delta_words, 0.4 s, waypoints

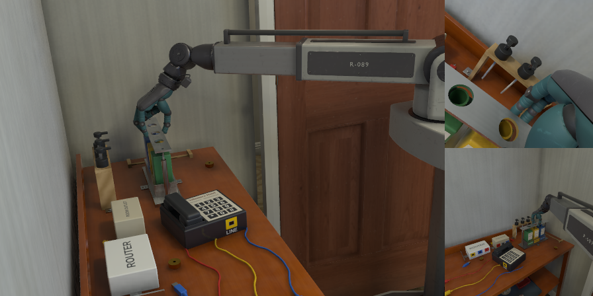R -230 495 1414, 1 100 0, -96 1 -26, 39, tips 15 18 122, 24 72 123, 6 72 123, -8 29 65, -17 31 57. Base. Camera 666, -2 37 93, 100 7 0

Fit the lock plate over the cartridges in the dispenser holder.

R left 1 down 9 near 1 tipnear 1 close 15t502520495i499490498m501490497r500500498l500500501
